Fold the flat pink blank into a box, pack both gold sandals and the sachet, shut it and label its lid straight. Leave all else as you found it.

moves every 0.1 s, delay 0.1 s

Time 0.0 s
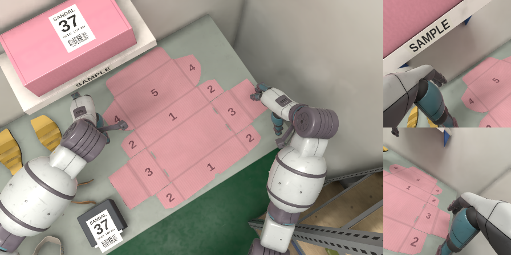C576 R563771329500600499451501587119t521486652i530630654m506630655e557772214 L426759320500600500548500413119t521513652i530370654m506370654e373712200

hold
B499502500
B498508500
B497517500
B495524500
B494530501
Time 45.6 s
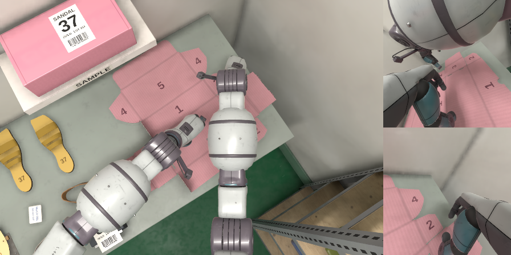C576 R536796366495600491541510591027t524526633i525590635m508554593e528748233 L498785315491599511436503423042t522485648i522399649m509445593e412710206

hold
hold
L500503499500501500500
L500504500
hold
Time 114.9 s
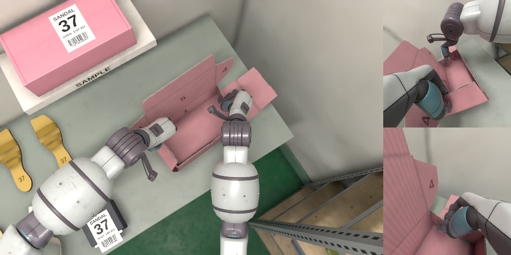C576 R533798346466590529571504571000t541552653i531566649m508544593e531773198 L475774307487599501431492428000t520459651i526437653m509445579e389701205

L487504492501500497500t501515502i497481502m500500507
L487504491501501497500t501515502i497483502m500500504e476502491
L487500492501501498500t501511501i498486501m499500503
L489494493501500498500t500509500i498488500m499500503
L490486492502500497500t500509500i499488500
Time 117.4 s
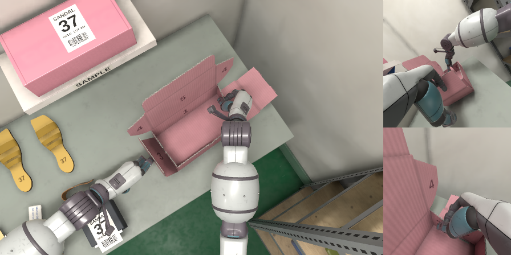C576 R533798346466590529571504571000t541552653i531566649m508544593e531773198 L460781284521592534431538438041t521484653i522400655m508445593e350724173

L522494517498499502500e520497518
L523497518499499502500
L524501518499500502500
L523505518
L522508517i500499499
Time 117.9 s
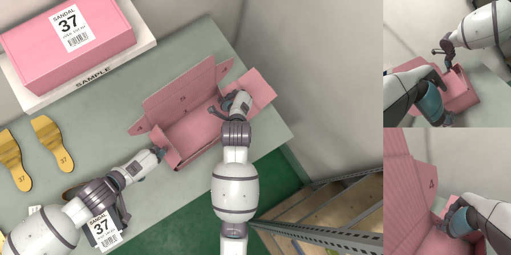C576 R533798346466590529571504571000t541552653i531566649m508544593e531773198 L472779292517593531430534437041t521484653i521400655m508445593e361722183

L520513515
L518516514501500499500
L515521512502500497500
L512525510503500496500
L508520507i501499501
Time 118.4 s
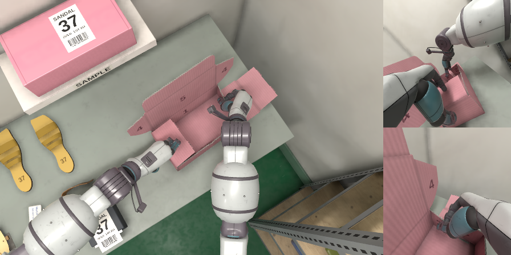C576 R533798346466590529571504571000t541552653i531566649m508544593e531773198 L480783299518593532430535437041t521484653i521400654m508445593e373725188

L504510505501500499500
hold
L500503502
Rt500523491m500501497
R501517499t498523491m501501494 L501505505499500504500t500496500i500504500
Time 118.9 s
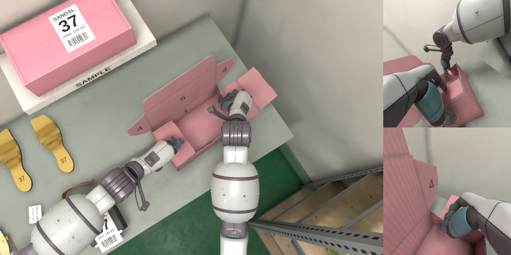C576 R533798346466590529571504571000t541552653i531566649m508544593e531773198 L483789301522591534431539439042t521484653i522399655m508445593e376728187

R501515499t496523491m501501493 L503506510499499508500t500495500i500505500
R501513499t494524490 L504507511498499510500
R500511499t493524490m501500502 L503509508496498510500t500496500i499500500
R500509499t493524490m500499508 L501509505495498509500t500498500i500502500
R500507499 L502509502494498509500t500495499i500506499m500500498
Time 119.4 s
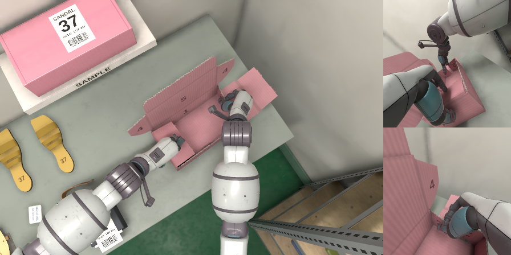C576 R533798346466589528571505570000t539552653i530566649m509545585e531773198 L483791304510594532428529437036t521480653i522402655m508445593e380725191

R500506499 L501508502494498509500t501495499m500500497e514487512
L501508502494498509500t501495500i501506500
Rt498523490m499501499 L501508501494497508500t501495500m500500498
Rm499501497 L501507500494497508500t500494500i500504500
Rt497523490m498502497 L500507500494498508500t501492499i500505499m500500499
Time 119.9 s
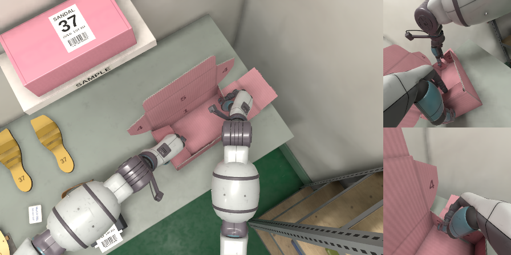C576 R533798346465589529571505570000t538552653i530567649m508544591e531773198 L483794304494597522428511432030t521477653i522408654m508445590e388720197

Rt496523490m499501498 L500507500494498508500t501492499i500506499m500500499e518497506
Rt495524490m500500501 L500506499495498507500t501492499i500507499m500500499e516502503
Rt494524490m501499504 L500505499496499505500t501492499i501507499m500500499e513505501
L500504499496499504500t501491499i501507499m500500499e510503501
Rt498523490m501499502 L500504499497499503500t502491499i501508499m500500499e509500502
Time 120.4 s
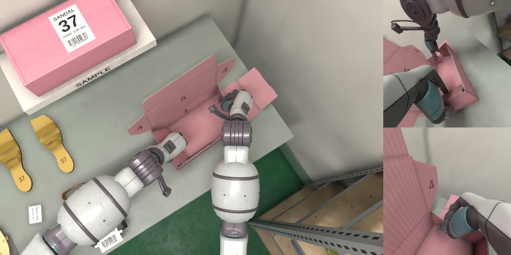C576 R533798346465589529571505570000t538552653i530567649m507545589e531773198 L481796304481597512430496429021t521471652i522414654m508446588e395718199

Rm501500501 L500504498498500503500t502491498i501508499m500500499
Rt497524490m501500501 L500503498498501503500t502490498i501509499m500500499
Rt496524490 L500503498498502502500t501489498i501510498m500500499
Rt495524490 L499502498498503501500t501489498i501511498
L498503498499504500500t502488497i502513497m500500499
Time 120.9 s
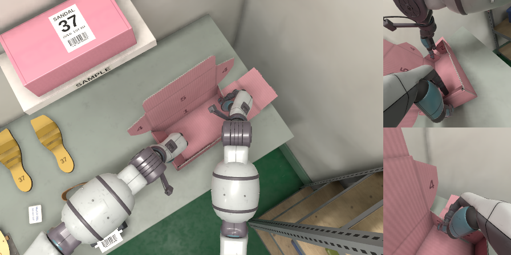C576 R533798346465589528571505570000t538552653i530566649m508544590e531773198 L481797303477597509430489430014t522466652i523417654m508446587e398717200

L498502498499504500500t501488498i502515497
L498502498499504500500t501487497i502516496m500500499
L498502497498504500500i503517495
Lt501486497i503519495m500500499
R500507499 Li503521494
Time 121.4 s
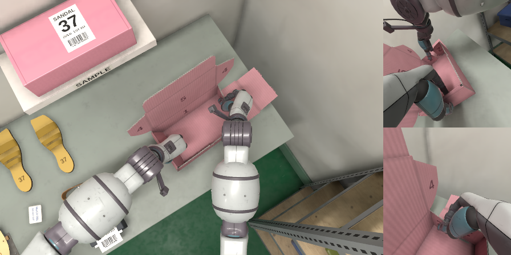C576 R533798346465589528571505570000t538552653i530566649m508544590e531773198 L480797301477597509425488435008t523460651i523418654m508446585e396717200

Lt501486496
Lt501484495i504523493m500499499
Lt501483495i504523493
Li504524492
Lt501482494i504525492m500500499
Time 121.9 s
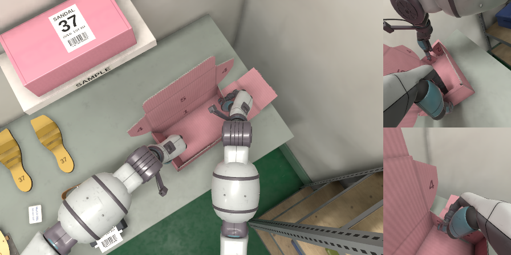C576 R533798346465589528571505570000t538552653i530566649m508544590e531773198 L480797301477597508424488436006t523459652i523420654m509445584e396717200

Lt501481494
Lt501480493i504526491m500500499
Lt502478493i505527490
hold
Lt502477492i505528489m500500499
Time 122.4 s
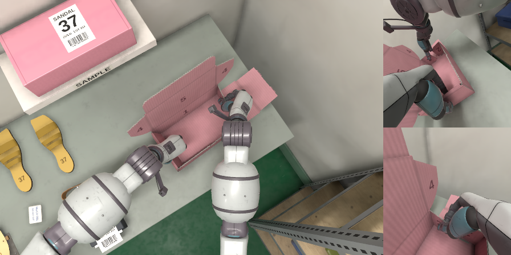C576 R533798346465589528571505570000t538552653i530566649m508544590e531773198 L480797301477597508424488436004t523458652i523422654m509445582e396717200

Lt502476491i504529488
hold
Lt503474491i506530488m500500499
Lt503474490i506531487
Lt503472489i502531486
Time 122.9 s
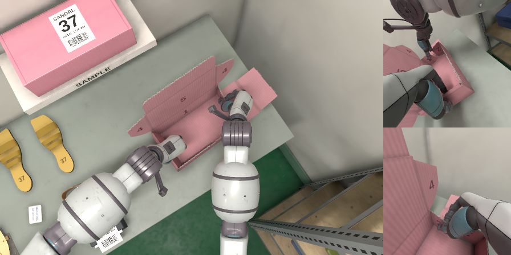C576 R533798346465589528571505570000t538552653i530566649m508544590e531773198 L479797301477597508424488436002t523457652i528424654m509445581e396717200

Lt502471488m500499499
Lt508470488i504528487
Lt509469487
Lt510468486m500500499
L500502501501501499500
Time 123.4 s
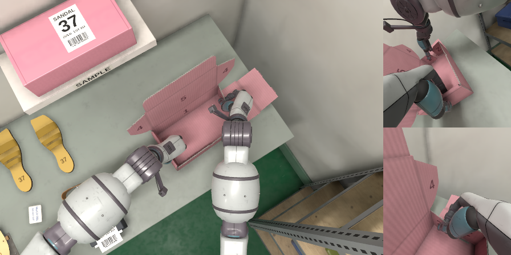C576 R533798346465589528571505570000t538552653i530567649m508544590e531773198 L480797301477597508424488436000t519456651i524429653m509444580e396717200

L499502501505502494500
L498503500508504489500
L497503499510504487500
L497504500509504487500
L498505500508503489500t511471488i506529486
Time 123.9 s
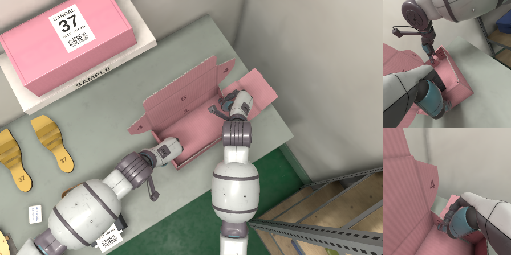C576 R533798346465589529571505570000t538552653i530567649m508544590e531773198 L479797301490598518421503439000t519454650i524428653m509444579e388723195

L499507501506502492500
L500510501
L500511502501501498500
L500512502t506471488i506530486
hold
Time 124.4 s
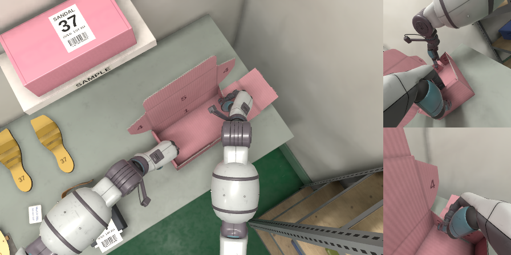C576 R533798346465589529571505570000t538552653i530567649m508544590e531773198 L479797301501596527420517442000t520454650i524428653m509443579e382727190

hold
hold
hold
L500515502t506474489i505526487
L500518502t505479492i504521490
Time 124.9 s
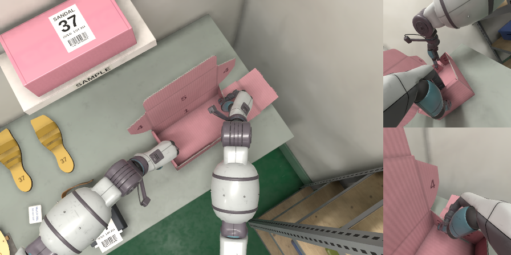C576 R533798346466589529571505570000t538552653i530567649m508544590e531773198 L479797301501596526420517443000t519453650i524429653m509443579e382727190

L500521502t504482494i503518492m500501500
L501523502499500501500t504485496i502515494e506504500
L501524502497499503500t504486496i502513495
L501525502495499505500t504487497i502511496
Rt498523490m499500500 L501525502495498506500t504487497i502508497
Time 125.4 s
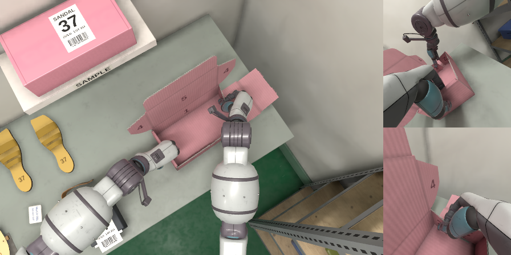C576 R533798345466589529571505570000t538552653i530567649m508544590e531773198 L479798301499597525420515442000t519455651i525432652m509442577e384726192

Rm498501500 L501524502495498507500t504487497
Lt504487496i501507497
Rt496524490 L500521500498500502500i500506497
hold
Rt495524490m502500502 Li501506498
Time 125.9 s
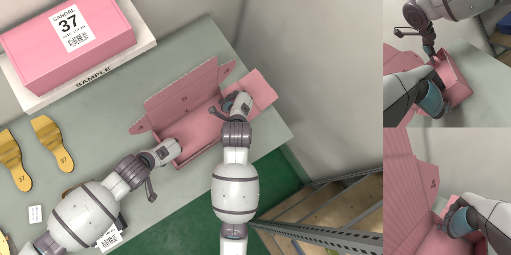C576 R533798345466590529571505570000t538552653i530567649m507545589e531773198 L479799301491598520420505440000t520457652i525433652m509444575e389724195

Rt496518493i499488494m501500502 Lt503488497
Rt499506498i500496498m500500501
Rt501500500i501500500m499500499
Rt500499500i500501500
R500506502
Rt499500499i500502500
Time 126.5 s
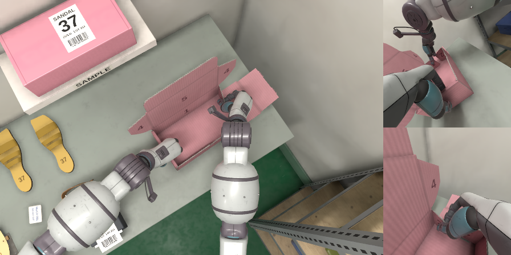C576 R533798345465589528571505570000t539549653i530568649m507545589e531773198 L479799301491598519420505440000t519457652i525432652m509444574e389723195

Rt499498500i500503501
Rt493491500i499513504m501502501
Rt488482500i495524505m501505502
Rt488481500i495522504m501506502
Rt491487500i495513501m501508505
Rt494494500i496504500m501507504
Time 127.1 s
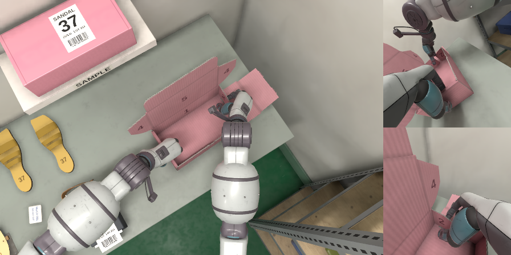C576 R533798345465589528571506570011t530537653i527587654m508548590e531773198 L479799301491598519420505440000t519457652i525432652m509444574e389723195

Ri497500500m501506503
R500506502t498499500i498499500m500504502
Ri499498500 L499520500
R500505502t499500500i500498500 L500517501
Ri500497500m500501502 L501514501
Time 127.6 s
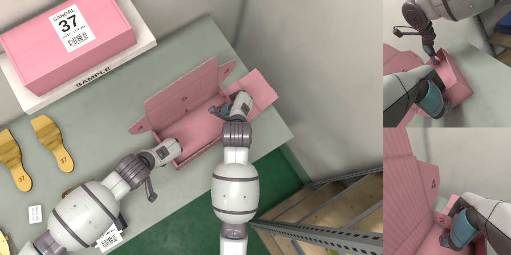C576 R533798345465589529571505570028t522528653i522594654m508558594e531773198 L479799301491598519420505440000t520457652i525432652m509444574e389723195

Ri500497500m500499500 L502511502
R500504501i500497500m500498500 L503509503
R501504501i500497500 Li501505498
Rm500499501 L501509501
Rm500499500
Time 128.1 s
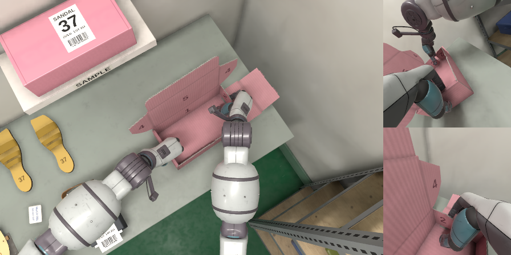C576 R533798345465589529571506570026t521528653i522590654m508557594e531773198 L480799302491598519420504440000t520457652i525432652m509443576e389723195

Rm500498499 L500509500
hold
Rm500499499 Li501506498
R500504499
R500504497
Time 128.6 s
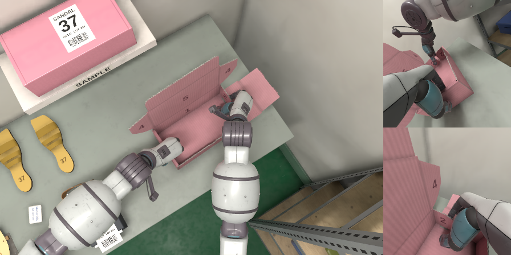C576 R533797346464589529571506570024t521528653i522589654m509555594e531773198 L480799302490598520420504440000t520457652i525432652m509443576e389723195

R500503497m500499499
hold
hold
hold
R502488499 L500508500
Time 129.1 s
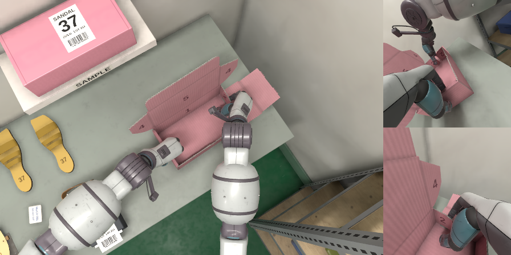C576 R533797345464589528571506570023t521528653i522589654m509554593e531773197 L480799302490598520420504440000t520457652i525432652m509443576e389723195

R503471496499500500500m500501500 L500506500
R503462494498500500500e508495507 L500505500
R501466489495500499500e509494508 L500504500t503487496i501508497
R499471481489501499500 L497503499
R496475474484502499500 L494503497
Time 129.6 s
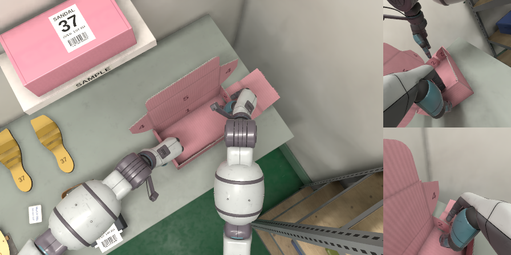C576 R533783342465590526571508570024t521528653i522589654m509555592e533772199 L480799302490598519420504440000t520456652i525432652m509443577e389723195

R494476470481502498500 L487503493499501499500
R494478470481501498500 L481503488499502499500i501509497
R496487480486501499500 L478503486
L478503486500502500500e475500491
R500502499 L479503487499502500500e475498491
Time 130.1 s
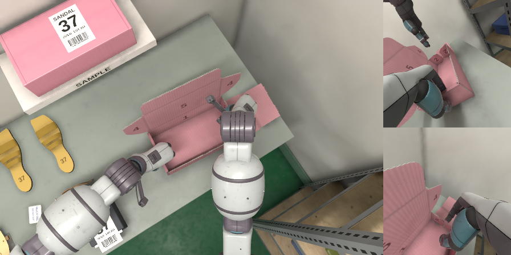C576 R531771327468595502574524562024t521528653i522589654m509555592e534768207 L472798297491598520419504442000t519456652i525432652m509443577e381724192

L478503487499502500500e476499490
L478503487499502499500e477500488
L477503486499502499500
L478503486
L479503486499502500500
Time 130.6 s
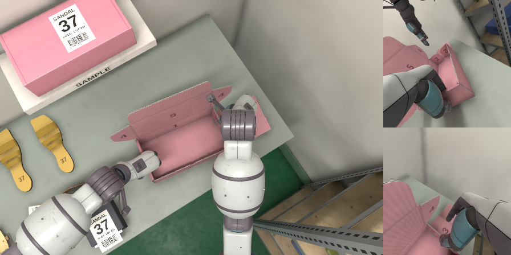C576 R531771327467595501574525562024t521528653i522589654m509555592e534767208 L461798290492598520417504445000t519456652i525432652m509443577e368723186

L479503487499502500500
L481504488
L485504491499501499500
L488506493
L493508496499501500500
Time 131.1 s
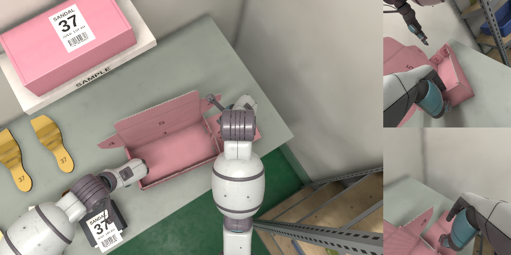C576 R531771327468595501574525562024t521528653i522589654m509555592e534767207 L452798284493598520415504447000t519456652i525432652m509443577e359723181

L497509498
hold
L498509499
hold
hold
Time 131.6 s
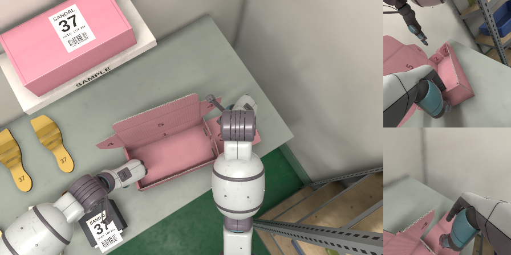C576 R531772327468595501574525562024t521528653i522589654m509555592e534767207 L451799284493598520415504448000t519456652i525432652m509443576e358723180

hold
hold
R499498502
R499497503
R499497502
hold
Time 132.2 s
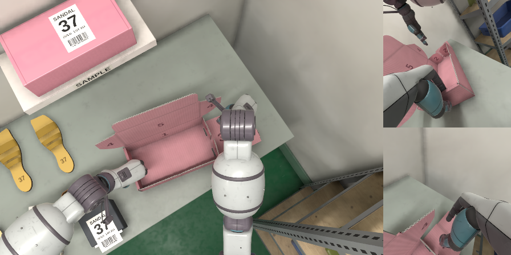C576 R531771327468595501574525562024t521528653i522589654m509555592e534767208 L451799284493598520415504448000t519456652i525432652m509443576e358723180

hold
R503501501t500499500i500501500
R520507501498502501500t500498500i500502500
R539514501495504503500
R549519500494505504500
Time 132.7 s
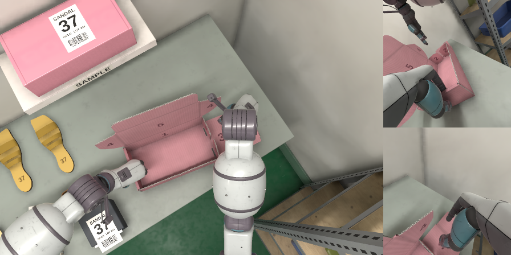C576 R532771327468595501574525562025t521527653i522589654m509555592e535767208 L451799284493598520415504448000t519456652i525432652m509443576e358723180

R548520500494506504500
R543523502495505505500
R536526504495503506500
R528530506495501507500
R521531507496500508500
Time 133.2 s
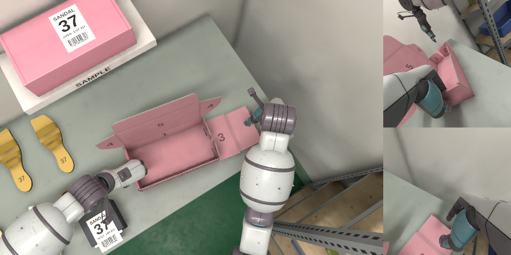C576 R557782327458590493576539552027t521526653i522590655m509555592e543763210 L451799284493598520415504448000t519456652i525432652m509443576e358723180

R507528504498499506500
R494522498
R485519495500500500500
R482517494
R482517494
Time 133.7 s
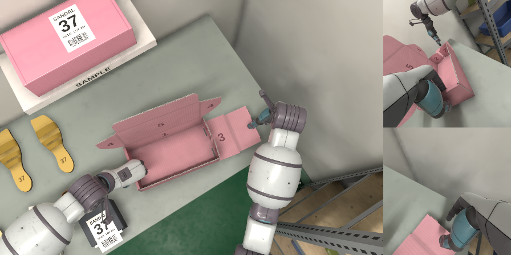C576 R559795327450586489572548551027t521526653i522590655m509555592e542763210 L451799284492598520415504448000t519456652i525432652m509443576e358723180

R484516494
R489511496
hold
hold
hold
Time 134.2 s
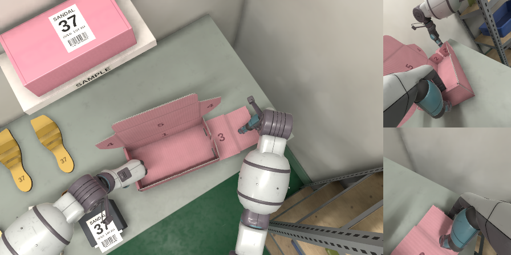C576 R553801325450586489572548551027t521526653i522590655m509555592e539767206 L451799284493598520415504448000t519456652i525432652m509443576e358723180

R499500500t500502500i500499500
R497498500500500499500t500505500i500496500
R497497499501501498500
R497497499t500504500i500496500
R497498499500500499500t500504500i500496500e503501497
R497497500500500499500i501496500
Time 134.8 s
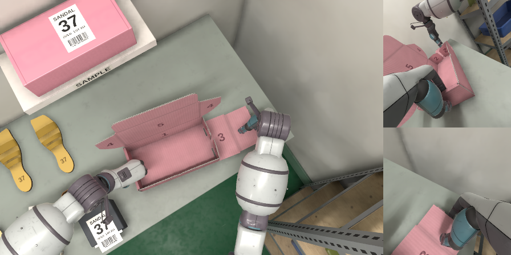C576 R552800324452587491573546550020t521530653i522587655m509555592e538768205 L451799284493598520415504448000t519456652i525432652m509443576e358723180

R497497500500500499500t500503500i500501500
R496497499500500499500t500504500
R496497499500500498500
R496496499501500498500t500504500
R496496499t500504500
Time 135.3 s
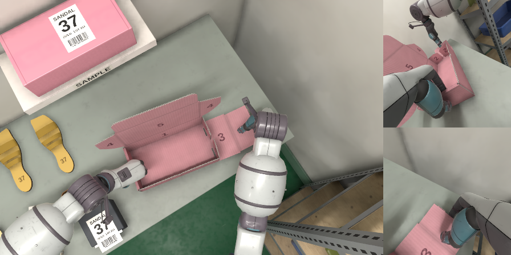C576 R550798324454588491574544551015t522535653i523587655m509555593e538768204 L451799284493598520415504448000t519456652i525432652m509443576e357723180

R495496499500500499500
R495496499500500498500t500503500
R495495499501500498500t500503500
R494493498501501497500t500503500
R492490497502501495500t500503500
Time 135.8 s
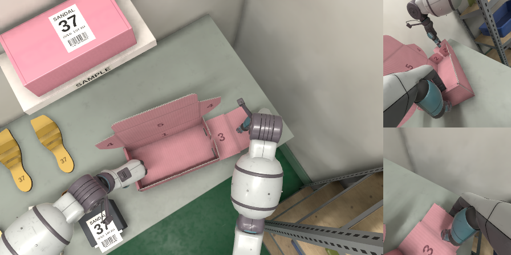C576 R548795323457590492576541551010t522541653i522587655m509555593e538769203 L451799284493598520415504448000t519456652i525432652m509443576e357723180

R487484496504501490500t500503500
R482480494505501487500t500503500
R477477492506502485500t499503500
R474478490506502485500t499503500
R472480490505502485500t500503500i500499500
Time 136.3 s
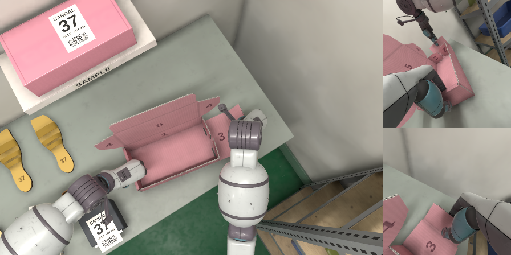C576 R543788321471596500582525552006t522545653i522588655m509555593e536772198 L451799284493598520415504448000t519456652i525432652m509443576e357723180

R471482489505501485500t500503500i500499500
R469486489505501485500t500503500
R468489488506502485500t500503500e497504492
R467492488506502485500t500501499i500495499
R467495488505502485500t501512495i502484496m500500498
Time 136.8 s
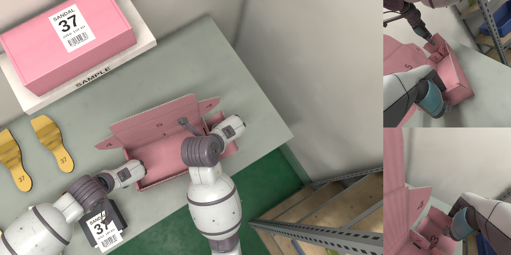C576 R527777314502599513586492550002t522550653i522589655m509555593e533775193 L451799284493598520415504448000t519456652i525432652m509443576e357723180

R466500487504502486500t503524489i505472492m500499496e485506493
R468501489504501487500t504531485i506467488e474509489
R479502493503501492500t503525487m500500496e477507490
R491502498i504473489m500500496e489503496 L498509499
Ri504472489m500500496e498500500
